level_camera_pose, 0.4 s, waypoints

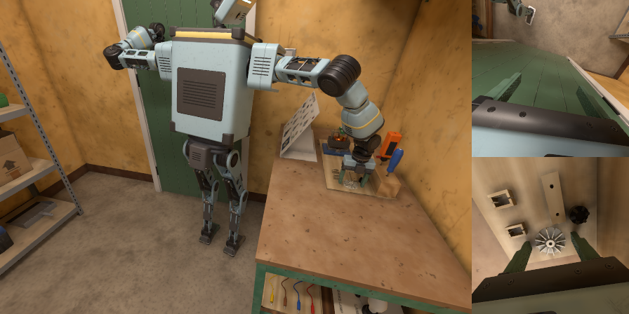R 511 578 748, 0 100 0, 96 0 -26, 78. L -463 234 1483, 0 100 1, -98 0 19, 110. Base. Camera 602, 1 52 85, 100 -1 0
R628645437500600500596500474078 L384559621500600501402500519110 B500500500

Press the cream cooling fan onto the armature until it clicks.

R628645437500600500596500474037
